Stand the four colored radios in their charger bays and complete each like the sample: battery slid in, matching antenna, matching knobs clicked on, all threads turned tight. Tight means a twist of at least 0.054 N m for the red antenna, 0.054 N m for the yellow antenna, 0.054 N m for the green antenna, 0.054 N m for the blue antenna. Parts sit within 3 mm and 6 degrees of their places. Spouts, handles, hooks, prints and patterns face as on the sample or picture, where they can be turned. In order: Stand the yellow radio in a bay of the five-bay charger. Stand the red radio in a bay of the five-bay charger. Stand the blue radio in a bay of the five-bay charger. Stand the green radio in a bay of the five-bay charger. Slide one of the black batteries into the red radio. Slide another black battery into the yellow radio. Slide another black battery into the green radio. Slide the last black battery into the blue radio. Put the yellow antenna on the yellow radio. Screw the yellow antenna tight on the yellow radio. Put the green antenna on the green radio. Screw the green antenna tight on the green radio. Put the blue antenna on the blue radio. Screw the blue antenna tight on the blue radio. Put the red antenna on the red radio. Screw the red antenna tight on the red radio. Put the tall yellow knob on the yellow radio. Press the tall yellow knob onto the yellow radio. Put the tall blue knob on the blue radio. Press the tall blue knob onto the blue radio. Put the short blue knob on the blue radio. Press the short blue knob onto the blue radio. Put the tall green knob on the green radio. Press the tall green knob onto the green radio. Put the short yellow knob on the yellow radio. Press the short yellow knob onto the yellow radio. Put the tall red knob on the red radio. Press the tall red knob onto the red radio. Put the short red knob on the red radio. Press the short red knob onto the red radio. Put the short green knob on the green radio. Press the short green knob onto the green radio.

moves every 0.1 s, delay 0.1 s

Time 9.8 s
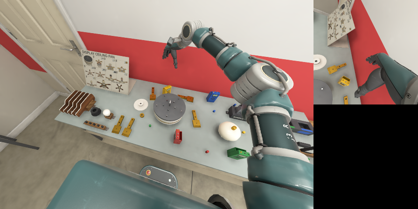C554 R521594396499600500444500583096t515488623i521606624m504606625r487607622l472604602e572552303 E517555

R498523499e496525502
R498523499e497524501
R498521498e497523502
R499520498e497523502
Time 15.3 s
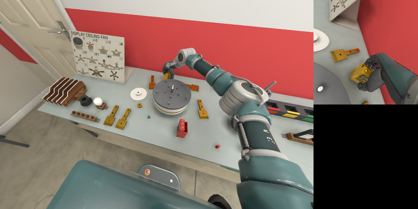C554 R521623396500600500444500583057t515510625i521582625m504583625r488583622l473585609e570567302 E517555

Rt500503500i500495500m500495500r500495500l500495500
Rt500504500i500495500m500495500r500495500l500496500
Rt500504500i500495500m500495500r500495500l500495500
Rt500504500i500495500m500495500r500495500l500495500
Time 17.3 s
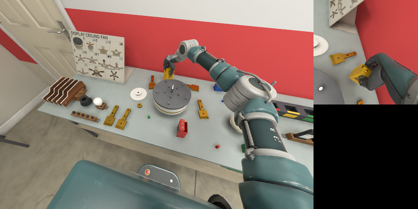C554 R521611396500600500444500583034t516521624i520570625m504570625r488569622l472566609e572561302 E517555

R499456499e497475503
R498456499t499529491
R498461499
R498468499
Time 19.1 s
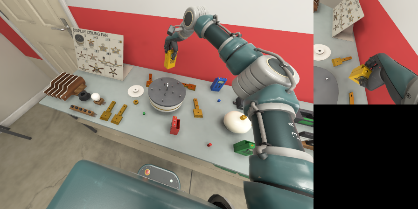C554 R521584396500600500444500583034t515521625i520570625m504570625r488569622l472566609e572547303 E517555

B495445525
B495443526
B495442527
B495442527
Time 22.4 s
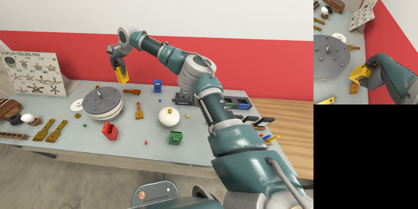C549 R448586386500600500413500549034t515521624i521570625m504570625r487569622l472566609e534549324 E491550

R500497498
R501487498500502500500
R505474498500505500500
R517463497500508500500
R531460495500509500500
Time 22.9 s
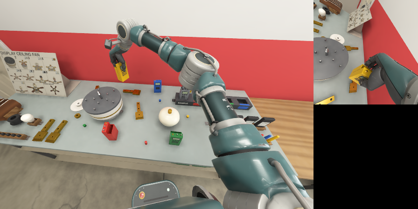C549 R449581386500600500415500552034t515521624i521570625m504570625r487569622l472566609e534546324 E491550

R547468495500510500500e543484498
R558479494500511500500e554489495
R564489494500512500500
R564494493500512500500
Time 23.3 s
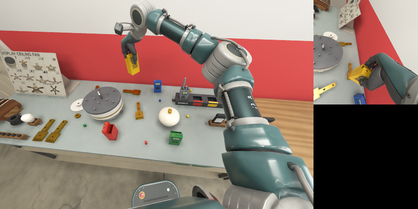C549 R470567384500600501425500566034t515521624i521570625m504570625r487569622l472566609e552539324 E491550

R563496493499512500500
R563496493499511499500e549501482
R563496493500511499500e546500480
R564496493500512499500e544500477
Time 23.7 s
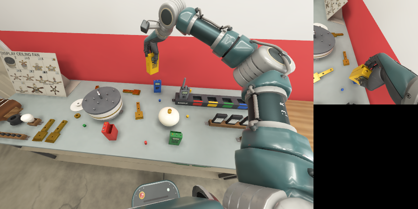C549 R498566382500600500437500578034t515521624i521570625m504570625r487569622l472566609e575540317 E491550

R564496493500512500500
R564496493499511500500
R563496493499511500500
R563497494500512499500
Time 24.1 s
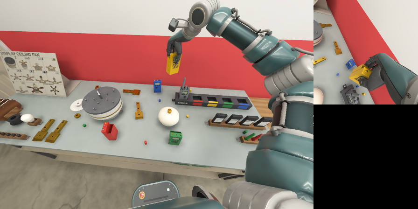C549 R525564380500600500452500588034t515521624i521570625m504570625r487569622l472566609e594541307 E491550

R563498494500512499500e530503471
R564499493500511500500e528503470
R564503493500511500500e526505469
R563508493500512499500
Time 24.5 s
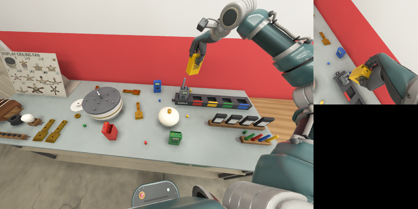C549 R553565378499600500467499595034t515521624i521570625m504570625r487569622l472566609e607543294 E491550

R561514494500512499500
R558521494499511500500
R554531494500511500500
R548540495500512499500
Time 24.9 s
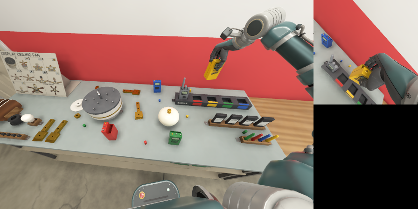C549 R575571377500600500482500598034t515521624i521570625m504570625r487569622l472566609e616547282 E491550

R538549495500512499500
R528554496500512500500
R518554497500511500500
R510549498500509499500
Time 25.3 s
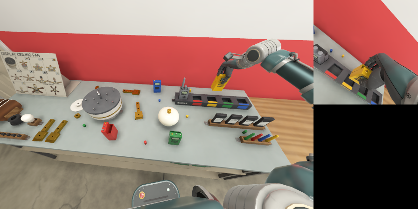C549 R594594375500600500501500600034t515521624i521570625m504570625r487569622l472566609e620552273 E491550

R503538499500506499500
R499525499
R498512498501501500500
hold
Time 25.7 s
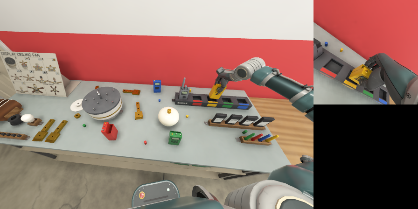C549 R595609375500600499509501600034t515521624i521570625m504570625r487569622l472566609e621555272 E491550

hold
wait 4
R499498499
R498498499
hold
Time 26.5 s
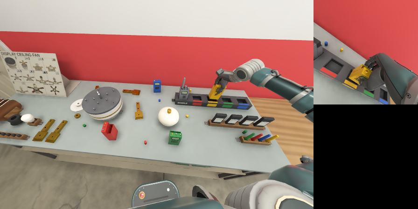C549 R595609375500600500509500600034t515521624i521570625m504570625r487569622l472566609e621555272 E491550

R498498499
hold
hold
R499505500498499500500
R498511501497498500500
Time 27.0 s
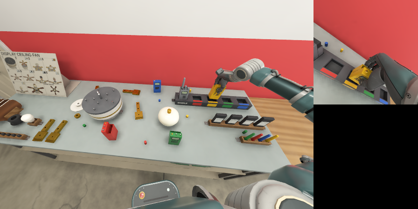C549 R595609375500600500509500600034t515521624i521570625m504570625r487569622l472566609e621555272 E491550

R498514501498498500500e498500507
R499513500e499499503
R500513498
R499514498
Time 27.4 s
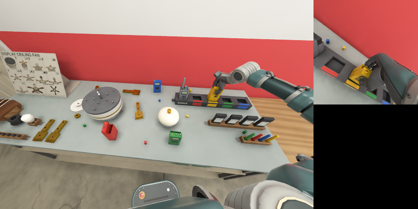C549 R595614376500600497507503600034t515521624i521570625m504570625r487569622l472566609e620555274 E491550

R499513498
R499511498
R499506498
hold
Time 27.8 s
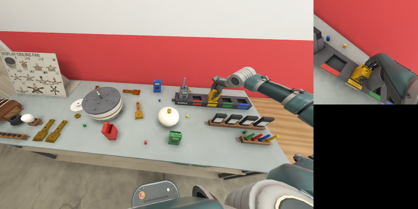C549 R595620376500600497507503600034t515521624i521570625m504570625r487569622l472566609e620556274 E491550

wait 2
R499499499
R499500499t500515497i500492498m500495498r500497499
Rt499500500i500499500m500499500r500499500
Rt500499500i500501500m500501500r500501500l500501500
Rt500499500i500502500m500502500r500502500l500502500
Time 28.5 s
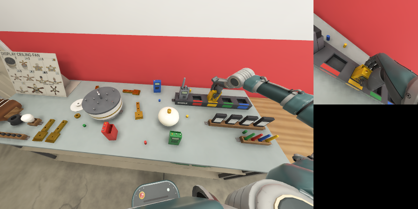C549 R595621376500600498507502600036t515519625i521570625m504570625r487569622l472566609e620556275 E491550

Rt500499500i500502500m500503500r500503500l500503500
Rt500498500i500503500m500503500r500503500l500504500
R499492498t500494500i500508500m500508500r500509500l500513500
R499479499t500490500i500512500m500512500r500513500l500519500
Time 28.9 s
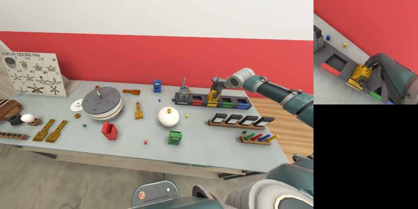C549 R595621376500600497507503600041t515517625i521573626m504573625r487573622l472569609e620556275 E491550

R499467499t500487500i500516500m500515500r500516500l501516500
R498461499t500486500i500515500m500515500r500516500l501513498
R494455497500499501500l500508497
R488448494l500506498
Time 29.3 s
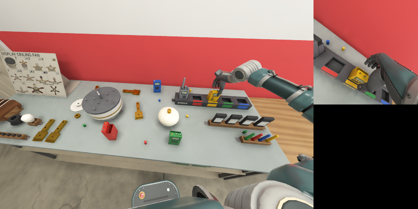C549 R595610376500600497507503600072t514503625i521591626m504590626r487591622l473590609e620555274 E491550

R475449489
R458458483500499500500
R446473479
R440487477500499500500e496495508
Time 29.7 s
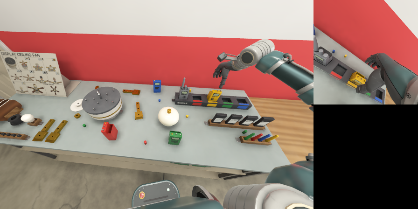C549 R585590372499600498505502600081t514498625i521595626m504595626r487596622l473596607e620552274 E491550

R438498476500499500500e494495512
R437504475500499500500e492498517
R437506475500499500500e489498521
R437506475500498500500
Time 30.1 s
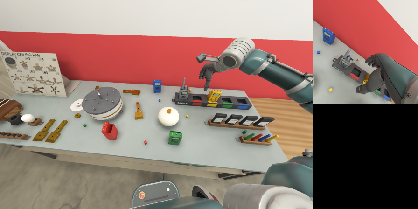C549 R560588362500600498504502600081t514498625i521595626m504595626r487596622l473596607e618550279 E491550

R437506475
R436506475500499500500
R437506476500499500500
R437506475e464496540
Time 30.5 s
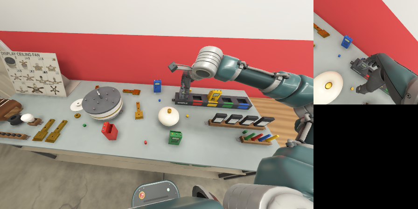C549 R533590351500600499502501600081t514498625i521595626m504595626r487596622l473596607e609549293 E491550

R437506475500499500500
R437506475
R437507475500498500500
R437506475e441498533
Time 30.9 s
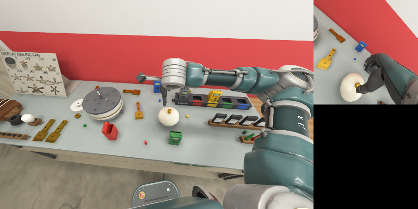C549 R511593342500600499501501600081t514498625i521595626m504595626r487596622l473596606e590549310 E491550

R437506475
R438505474500499500500
R437506474500498501500e434494516
R437506475e432486509
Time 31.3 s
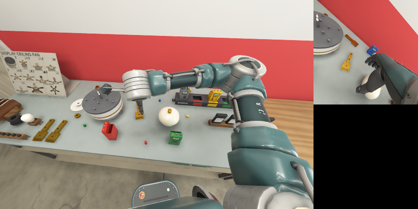C549 R482596330500600499499501600081t514498625i521595626m504595626r487596622l473596606e563548323 E491550

R438506475501499500500e432492504
R438506474e432506499
R441508476500499500500e436514494
R447510478e446511491
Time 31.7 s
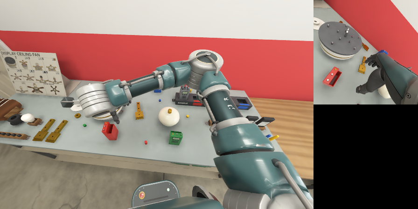C549 R456598320500600500498500600081t514498625i521595626m504595626r487596622l473596606e534546325 E491550

R461514484500499501500e461511491
R480518491501499501500e481510495
R495516497e494509500
R501508499
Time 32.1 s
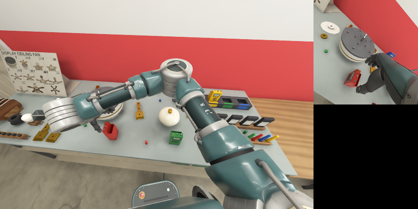C549 R440604313500600500497500600081t515498625i521595626m504595626r487596622l473596606e517551321 E491550

hold
hold
R500500499
hold
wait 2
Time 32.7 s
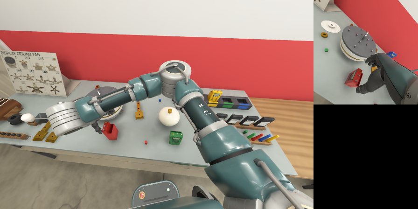C549 R439606313500600500496500600081t515498625i521595626m504595626r487596622l473596606e517552321 E491550

hold
R501500500
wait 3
R502509496500498500500
R504517494500497500500
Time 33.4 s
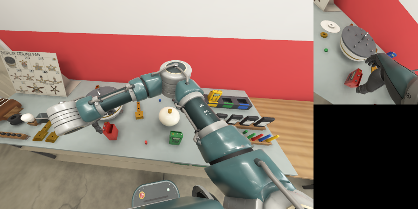C549 R440606313500600500496500600081t515498625i521595626m504595626r487596622l473596606e517552321 E491550

R504522496e503521500
R502523498e502527499
R500524499e501526498
R500523499e500524497
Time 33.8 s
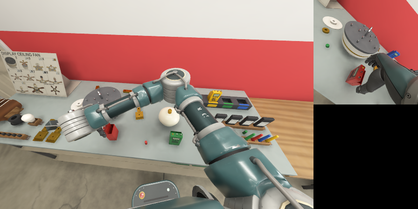C549 R441615312500600500494500600081t515498625i521595626m504595626r487596622l473596606e518560322 E491550

R500519499e501521497
R500516499e503518498
R500509499e501511498
Re500504499
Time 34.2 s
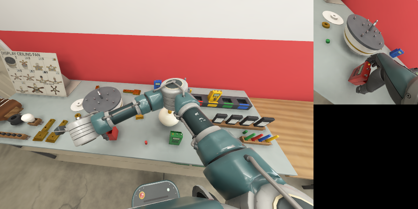C549 R441624312499600500494500600081t515498625i521595626m504595626r487596622l473596606e519569320 E491550

hold
hold
hold
Rt500503500i500496500m500495500r500496500l500498501e502504500
R500499499500499499500e502508499
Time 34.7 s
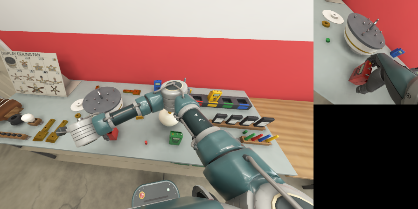C549 R441624312499600500494500600081t515498625i521595626m504595626r487596622l473596607e519570320 E491550

Rt500503500i500496500m500495500r500496500l500497501
R500500499500500500500t500503500i500496500m500495500r500496500l500496502
Ri500496500m500495500r500496500
R500500499t500503500i500496500m500495500r500496500l500493501
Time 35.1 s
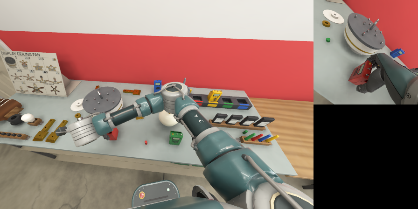C549 R441624312500600500493500600070t515503625i521589626m504588626r487590622l472592608e519572320 E491550

Rt500503500i500496500m500495500r500496500l500493501
Ri500496500m500495500r500496500l500494500
Rt500503500i500496500m500495500r500496500l500495500
Ri500496500m500495500r500495500l500496500
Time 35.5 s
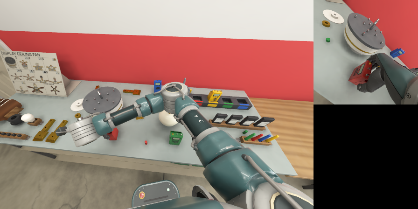C549 R441624312500600500493500600062t515506625i521584626m504582626r487585622l473583609e519572320 E491550

Rt500503500i500495500m500494500r500495500l500495500
Rt500503500i500495500m500494500r500495500l500495500
Rt500504500i500495500m500494500r500495500l500495500
Rt500499500i500494500m500500499r500495500l500495500
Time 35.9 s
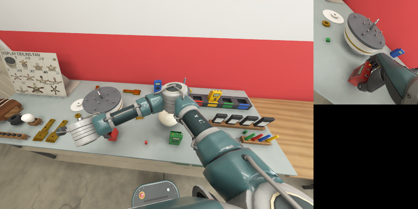C549 R441624312500600500493500600054t515508625i521578626m504576626r487579622l473577609e519572320 E491550

Ri500494500r500494500l500495500e500504499
Rt500510499i500496499m501496499r500493500l500497500
Rt501524498i500492498m501492499e501506499
Rt502532495i500487497m500491498
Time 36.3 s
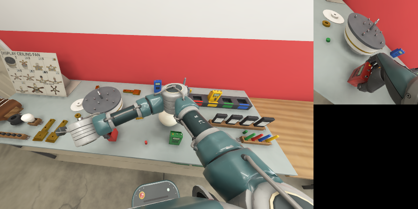C549 R441624312500600500493500600052t515508625i521575626m504575625r487571622l472572609e519573320 E491550

Rm500490497
Rt502531494i499483496m500487497r500497500l500497500
R500498499
R500487499500499500500
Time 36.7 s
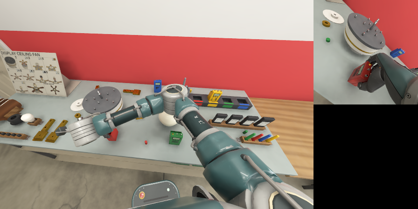C549 R441624312500600500493500600050t515510625i521576625m504575626r487568622l472570609e519573320 E491550

R500474500500498500500
R504459501500494500500e508470508
R510448504500490500500e517444512
R520443509500488500500e531439513
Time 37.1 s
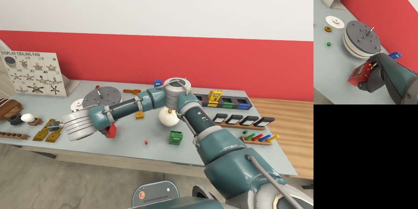C549 R442612312500600500487500599050t515510625i521576625m504575626r487567622l472569609e521568321 E491550

R529444513500487500500e546454509
R539451518500486500500e557471505
R546459522500486500500e567483501
R551466525500487500500e572488495
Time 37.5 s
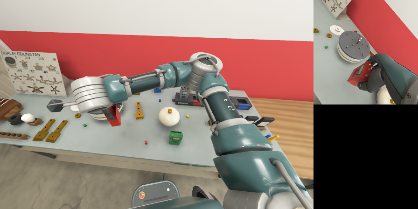C549 R455590319500600500468500595050t515510625i521576625m504575626r487567622l472569609e538547325 E491550

R554472525500487500500e575497489
R556478526500486500500e574509483
R556482527499486500500e569512477
R556483527500487499500e564507472
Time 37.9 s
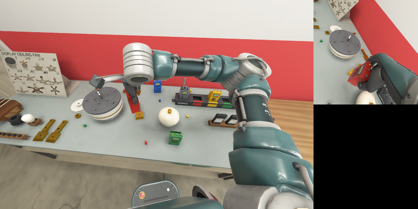C549 R478580331500600500450500586050t515510625i521576625m504575626r487567622l472569609e569547321 E491550

R556482527500487499500e559504468
R556482527500486500500
R557482527500486500500
R557483527500487500500
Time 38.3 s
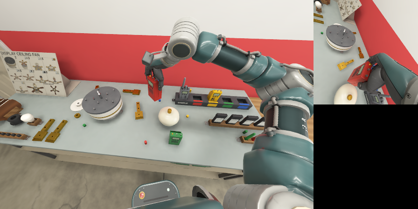C549 R502572343500600499434500575050t515510625i521576625m504575626r487567622l472569609e593548308 E491550

R557484527500487499500
R557487528500486499500
R557491528500486500500e516501482
R558496527501486500500
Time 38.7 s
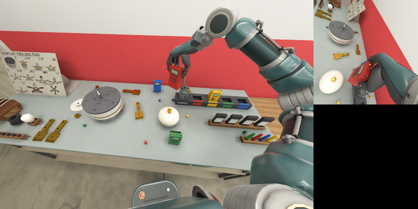C549 R526566356500600499421500561050t515510625i521576625m504575626r487567622l472569609e605550298 E491550

R558501527501486499500
R557509527500486499500t501530495i500483497m501487496
R554518526500486499500
R549530523500486499500
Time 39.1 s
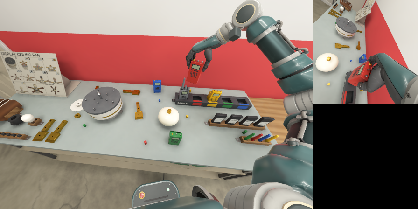C549 R551568368500600499410500544050t515510625i521576625m504575626r487567622l472569609e608552294 E491550

R542540520501486499500
R532550515501486499500
R524557510501487499500e493516508
R514557505500488499500e492516508
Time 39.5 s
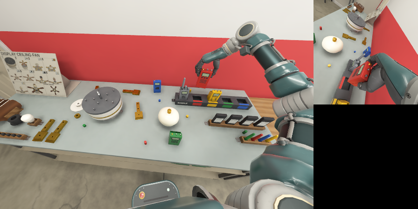C549 R566584376500600499404500527050t515510625i521576626m504575626r487567622l472569609e606557296 E491550

R507551502500489500500e491516508
R502538500500492500500e492513506
R500525499501496500500e495510505
R499511499e498504502
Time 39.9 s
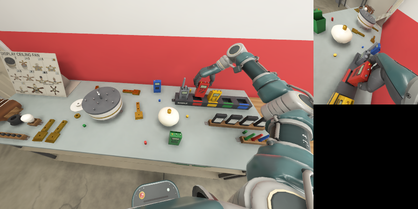C549 R571607378500600499401500511050t515510625i521576626m504575626r487567622l472569609e603564298 E491550

R499503498
R499498498500500499500
hold
hold
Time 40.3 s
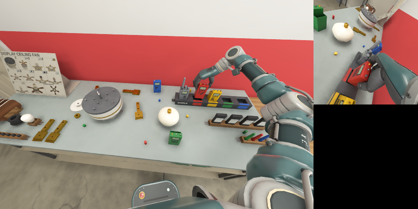C549 R571609378500600499401500511050t515510625i521576626m504575626r487567622l472569609e603564298 E491550

hold
hold
hold
R498498498
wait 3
R498504499500496501500
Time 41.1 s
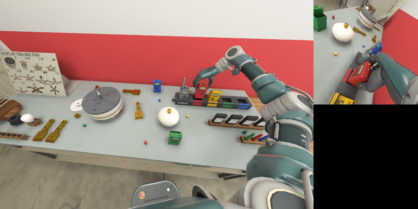C549 R571609378501600499401501511050t515510625i521576626m504575626r487567622l472569609e603564298 E491550

R497509500500494501500
R497512500500495500500
R498513499
R499514498
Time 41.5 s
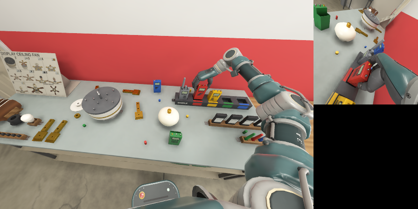C549 R570612378500600499400500505050t515510625i521576626m504575626r487567622l472569609e601566300 E491550

R499514498
R499513499
R499511499
R499506499
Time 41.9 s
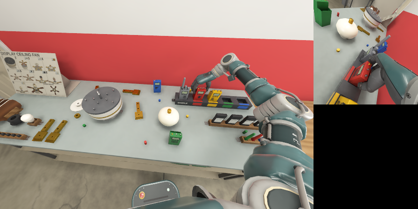C549 R570618378500600499400500504050t515510625i521576626m504575626r487567622l472569609e600568300 E491550

hold
hold
Rt501523497i500487498m500489497
R499499498501499500500t500508499i500496499m500496499
Rt500499500i500501500m500501500r500501500l500501500
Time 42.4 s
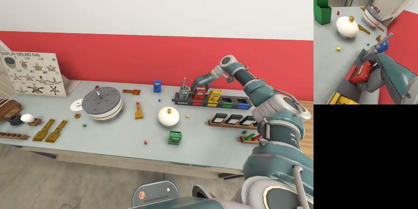C549 R570620378500600499400500504050t515510625i521576626m504575626r487567622l472569609e600569300 E491550

R499499498500500500500t500499500i500502500r500502500l500502500
Rt500499500i500502500m500502500r500503500l500503500
R498498499t500499500i500502500m500503500r500503500l500503500
R499491499t500496500i500507500m500507500r500507500l500507500
